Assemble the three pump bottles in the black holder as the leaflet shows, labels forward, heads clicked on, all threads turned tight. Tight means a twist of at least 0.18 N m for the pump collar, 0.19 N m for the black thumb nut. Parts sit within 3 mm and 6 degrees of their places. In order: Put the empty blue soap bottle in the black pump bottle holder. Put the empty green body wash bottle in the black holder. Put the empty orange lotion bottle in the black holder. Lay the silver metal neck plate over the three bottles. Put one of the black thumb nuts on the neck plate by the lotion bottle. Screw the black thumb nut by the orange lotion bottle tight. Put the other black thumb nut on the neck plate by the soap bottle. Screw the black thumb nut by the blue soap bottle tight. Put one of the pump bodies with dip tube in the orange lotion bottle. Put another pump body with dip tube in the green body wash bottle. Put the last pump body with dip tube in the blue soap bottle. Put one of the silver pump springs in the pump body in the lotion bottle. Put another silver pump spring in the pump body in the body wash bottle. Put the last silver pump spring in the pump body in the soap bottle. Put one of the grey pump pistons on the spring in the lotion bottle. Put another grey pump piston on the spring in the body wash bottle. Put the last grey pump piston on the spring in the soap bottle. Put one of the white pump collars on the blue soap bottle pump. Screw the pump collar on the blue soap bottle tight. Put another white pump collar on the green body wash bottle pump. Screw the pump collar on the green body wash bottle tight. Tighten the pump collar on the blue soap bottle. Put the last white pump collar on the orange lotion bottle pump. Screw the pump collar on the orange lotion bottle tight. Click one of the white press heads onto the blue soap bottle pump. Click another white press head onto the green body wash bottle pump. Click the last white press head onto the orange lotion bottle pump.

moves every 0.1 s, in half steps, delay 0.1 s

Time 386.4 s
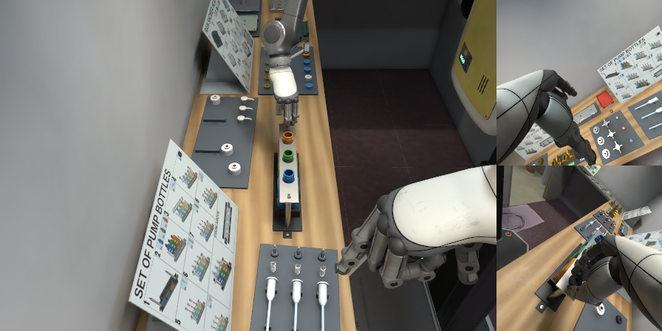C545 R523689486498600499523500403018t516534634i527569636m506567635r489546560e553575553 L537595303500600500600500496073t509510633i516388634m506453580r489456572e626600278

R503500505503392497500t500509497e456548444
R502500504503392497500t500509497e453536432
R502500501504390498500t500510497i499494498
R501498498504390498500t500510498
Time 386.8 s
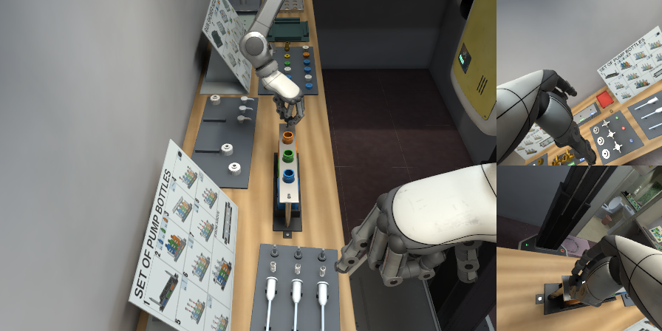C545 R523689487499600499587500451018t516533634i526568636m506567635r489546560e544583542 L537594304500600500600500496073t509510633i516388634m506453580r489456572e626600278

R500498500503390500500t500510498
R502498501503390500500t500510498e467480412
R503500503503390500500t500510497
R503498503503390500500t500510497e482482435
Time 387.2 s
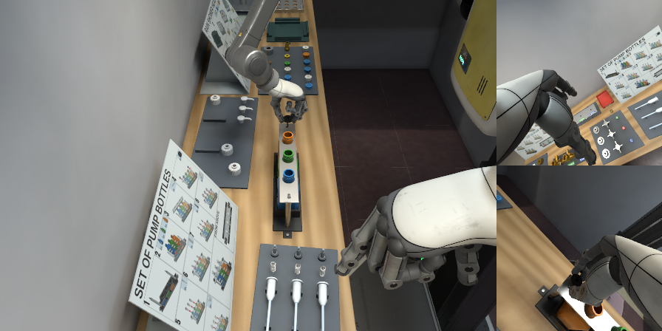C545 R523689486500600499591501541018t516533634i526569635m506567635r489546560e535579521 L537595303500600500600500496073t509510633i516388634m506453580r489456572e626600278

R502498501504390501500t499510497
R502498501504390501500t499509497
R502498501503394500500t499509497
R502498501502428501500t499509498
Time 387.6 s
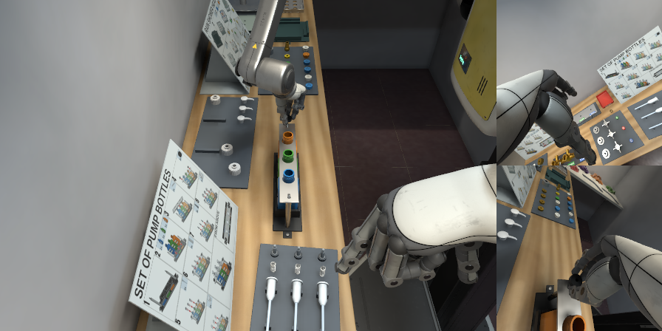C545 R523689487500600500542500591018t516533634i526569635m506567635r489546560e533575513 L537595303500600500600500496073t509510633i516388634m506453580r489456572e626600278

R503498500502470501500t499509498
Rt499510498
Rt499510498
Rt499510497m501497498
